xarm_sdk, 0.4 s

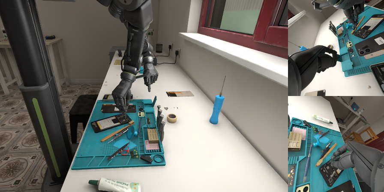R 274 -288 827, 8 -2 -100, -78 -63 -5, 1, tips 11 32 104, 20 47 106, 5 44 104, -8 34 52, -18 34 47. L 421 -119 842, -6 0 -100, -13 99 1, 0, tips 28 -65 79, 24 -89 104, 5 -33 54, -8 -32 49, -18 -31 46. Base. Camera 189 -866 1180, 24 86 -45, 96 -26 2
right.set_servo_cartesian([274.0, -288.2, 826.6, -177.0, -4.1, -51.3])
right.set_gripper_position(7)
right.move_thumb(11.1, 32.4, 104.5)
right.move_index(20.5, 47.3, 105.6)
right.move_middle(4.7, 44.0, 104.3)
right.move_ring(-7.9, 33.8, 52.1)
right.move_little(-18.2, 33.6, 46.9)
left.set_servo_cartesian([420.8, -119.3, 842.2, 179.4, -3.2, -172.7])
left.set_gripper_position(0)
left.move_thumb(27.7, -65.2, 79.1)
left.move_index(23.6, -89.1, 104.2)
left.move_middle(4.6, -33.4, 53.7)
left.move_ring(-7.9, -31.7, 49.4)
left.move_little(-18.2, -31.3, 46.2)
base.move(0.0, 0.0, 0.0)

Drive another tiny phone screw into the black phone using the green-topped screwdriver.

right.set_servo_cartesian([275.1, -288.0, 824.8, -177.0, -4.0, -59.1])
right.set_gripper_position(0)
right.move_thumb(12.0, 36.2, 103.5)
right.move_index(19.5, 43.7, 104.7)
right.move_middle(4.8, 44.1, 104.5)
right.move_ring(-7.9, 33.9, 52.0)
right.move_little(-18.0, 33.7, 46.8)
left.set_servo_cartesian([420.8, -119.4, 842.1, 179.5, -3.2, -172.7])
left.move_thumb(27.7, -65.3, 78.9)
left.move_index(24.0, -92.3, 102.3)
left.move_middle(4.6, -33.4, 53.6)
left.move_ring(-7.9, -31.8, 49.3)
left.move_little(-18.1, -31.3, 46.1)
